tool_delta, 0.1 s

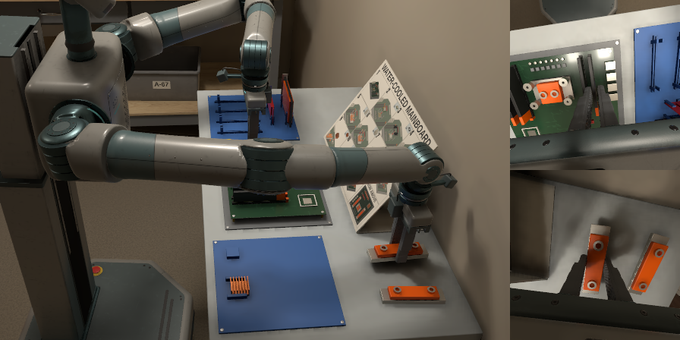R 371 977 960, 0 100 0, 15 0 -99, 34. L 26 926 1330, 0 100 0, -12 0 99, 13. Base. Camera 1863, 2 61 79, 100 -4 0

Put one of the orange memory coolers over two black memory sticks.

R498499443500500500490 L487539466500500471517 B500500500
